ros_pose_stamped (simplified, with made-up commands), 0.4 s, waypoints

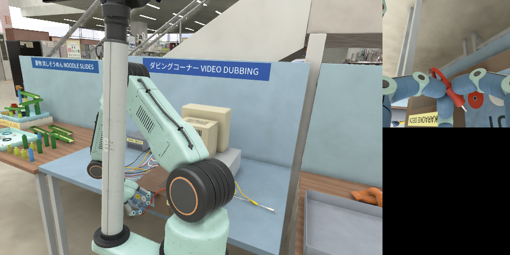R 189 319 38, 37 -47 -80, 93 21 30, 6, tips 0 -9 131, 13 7 132, -8 4 131. Base. Camera -441 -168 622, 87 40 -29, 43 -90 4
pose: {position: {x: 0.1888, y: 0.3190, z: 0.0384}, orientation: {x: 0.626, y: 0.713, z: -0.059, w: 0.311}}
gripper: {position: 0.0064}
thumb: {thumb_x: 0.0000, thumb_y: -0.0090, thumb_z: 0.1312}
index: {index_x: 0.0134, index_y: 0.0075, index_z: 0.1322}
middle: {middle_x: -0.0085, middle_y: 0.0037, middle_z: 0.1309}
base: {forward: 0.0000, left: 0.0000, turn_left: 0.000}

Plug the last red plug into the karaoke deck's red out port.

pose: {position: {x: 0.1929, y: 0.3176, z: 0.0235}, orientation: {x: 0.632, y: 0.711, z: -0.062, w: 0.303}}
gripper: {position: 0.0000}
thumb: {thumb_x: 0.0000, thumb_y: -0.0020, thumb_z: 0.1272}
index: {index_x: 0.0004, index_y: 0.0005, index_z: 0.1242}
middle: {middle_x: 0.0015, middle_y: -0.0013, middle_z: 0.1239}
base: {forward: 0.0000, left: 0.0001, turn_left: 0.000}
